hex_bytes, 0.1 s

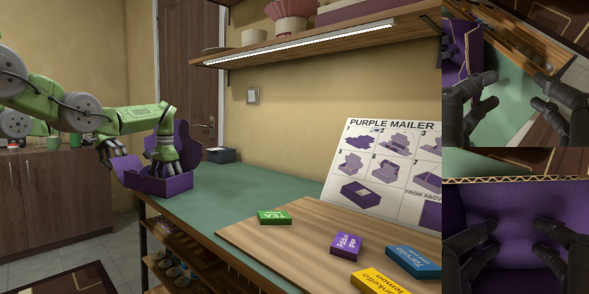R -194 279 862, 0 100 1, -84 0 55, 43, tips 19 -29 147, 18 29 147, -18 29 146, -18 -29 147. L -431 236 1017, 54 81 -25, -73 59 35, 41, tips 19 29 147, 18 -28 147, -18 -29 147, -18 29 147. Base. Camera 1136, 0 16 99, 100 -1 0

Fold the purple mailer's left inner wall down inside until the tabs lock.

800800800800800800A048008008008008008008008008008008008007F77FB8067E57FD8B4ABD800800800800800800800800800800800800800800800
